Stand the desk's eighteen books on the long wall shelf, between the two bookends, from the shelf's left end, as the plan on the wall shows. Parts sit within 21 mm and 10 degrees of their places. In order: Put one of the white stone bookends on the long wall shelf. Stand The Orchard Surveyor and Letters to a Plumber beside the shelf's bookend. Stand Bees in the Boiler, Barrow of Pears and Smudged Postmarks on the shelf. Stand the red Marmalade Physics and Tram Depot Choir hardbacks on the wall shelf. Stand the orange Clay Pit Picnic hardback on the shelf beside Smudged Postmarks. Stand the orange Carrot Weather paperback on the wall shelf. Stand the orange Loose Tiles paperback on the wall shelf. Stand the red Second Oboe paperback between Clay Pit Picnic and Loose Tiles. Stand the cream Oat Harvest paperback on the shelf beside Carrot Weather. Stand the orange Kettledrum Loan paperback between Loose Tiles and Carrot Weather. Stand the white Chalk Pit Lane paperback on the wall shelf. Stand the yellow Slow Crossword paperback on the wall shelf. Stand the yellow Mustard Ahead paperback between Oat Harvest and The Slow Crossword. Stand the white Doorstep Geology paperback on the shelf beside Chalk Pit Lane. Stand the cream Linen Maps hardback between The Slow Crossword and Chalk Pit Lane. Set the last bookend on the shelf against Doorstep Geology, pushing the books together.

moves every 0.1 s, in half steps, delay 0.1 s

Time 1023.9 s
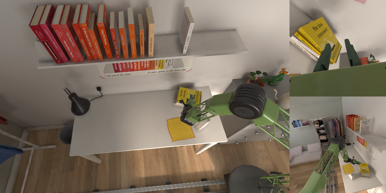C560 R594787422525534590535410525041e616658340

R529538577494488473500
R529546577492490473500
R527546568493490477500
R518542545496492485500
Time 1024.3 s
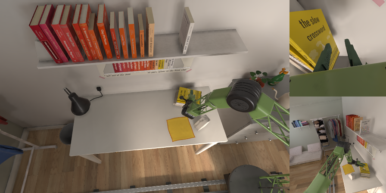C560 R600795438526534590515406531041e621666352

R507534519
R498520488500500498500
R491512466
R487510452
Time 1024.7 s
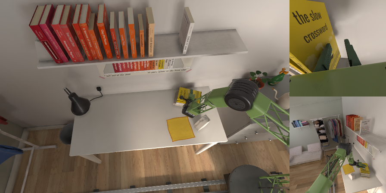C560 R602800441526533591509406532038e622673356

R486510445
R487510452
R490508460
R492494471
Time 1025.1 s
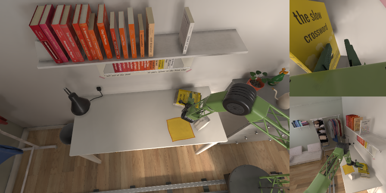C560 R599800431526533591509405531039e618672350

R493482475
R492480469500500500500
R490486458504500499500
R482496439508500497500
